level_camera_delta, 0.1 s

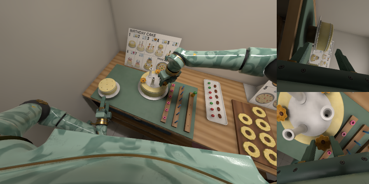R 165 469 366, -6 99 13, 93 1 38, 39. L -212 540 272, -4 0 100, 0 -100 0, 73. Base. Camera 615, 0 84 54, 100 0 0

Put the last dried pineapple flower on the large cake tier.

R500502499500500500499 L500500500 B500500500
